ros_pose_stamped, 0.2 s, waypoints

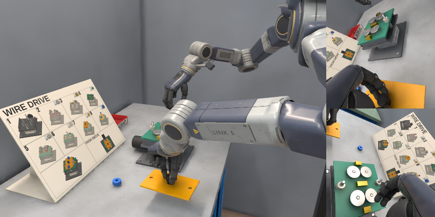R 466 -79 175, 1 -3 -100, 67 75 -2, 23, tips 15 28 125, 23 66 125, 7 66 125, -10 40 64, -21 39 59. L 375 257 93, 0 0 -100, -61 79 0, 15, tips 15 -32 124, 25 -62 126, 6 -62 125, -10 -40 59, -21 -39 54. Base. Camera 190 797 486, 34 -88 -33, -93 -35 0
right_pose: {position: {x: 0.4664, y: -0.0786, z: 0.1754}, orientation: {x: 0.356, y: 0.934, z: -0.011, w: 0.007}}
right_gripper: {position: 0.0234}
right_thumb: {thumb_x: 0.0147, thumb_y: 0.0276, thumb_z: 0.1246}
right_index: {index_x: 0.0235, index_y: 0.0659, index_z: 0.1250}
right_middle: {middle_x: 0.0065, middle_y: 0.0662, middle_z: 0.1252}
right_ring: {ring_x: -0.0100, ring_y: 0.0398, ring_z: 0.0641}
right_little: {little_x: -0.0215, little_y: 0.0389, little_z: 0.0589}
left_pose: {position: {x: 0.3747, y: 0.2566, z: 0.0933}, orientation: {x: -0.321, y: 0.947, z: 0.001, w: 0.002}}
left_gripper: {position: 0.0149}
left_thumb: {thumb_x: 0.0151, thumb_y: -0.0323, thumb_z: 0.1243}
left_index: {index_x: 0.0248, index_y: -0.0623, index_z: 0.1258}
left_middle: {middle_x: 0.0056, middle_y: -0.0621, middle_z: 0.1248}
left_ring: {ring_x: -0.0096, ring_y: -0.0398, ring_z: 0.0593}
left_little: {little_x: -0.0209, little_y: -0.0390, little_z: 0.0537}
base: {forward: 0.0000, left: 0.0000, turn_left: 0.000}

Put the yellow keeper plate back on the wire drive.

right_pose: {position: {x: 0.4964, y: -0.1256, z: 0.1740}, orientation: {x: 0.364, y: 0.931, z: -0.028, w: -0.001}}
right_thumb: {thumb_x: 0.0147, thumb_y: 0.0277, thumb_z: 0.1246}
right_index: {index_x: 0.0235, index_y: 0.0660, index_z: 0.1250}
right_middle: {middle_x: 0.0065, middle_y: 0.0668, middle_z: 0.1251}
right_ring: {ring_x: -0.0099, ring_y: 0.0399, ring_z: 0.0649}
right_little: {little_x: -0.0212, little_y: 0.0389, little_z: 0.0599}
left_pose: {position: {x: 0.3808, y: 0.2401, z: 0.1418}, orientation: {x: -0.321, y: 0.947, z: 0.001, w: 0.001}}
left_gripper: {position: 0.0000}
left_thumb: {thumb_x: 0.0178, thumb_y: -0.0550, thumb_z: 0.1159}
left_index: {index_x: 0.0221, index_y: -0.0493, index_z: 0.1215}
left_middle: {middle_x: 0.0055, middle_y: -0.0518, middle_z: 0.1203}
left_ring: {ring_x: -0.0096, ring_y: -0.0408, ring_z: 0.0569}
left_little: {little_x: -0.0206, little_y: -0.0400, little_z: 0.0522}
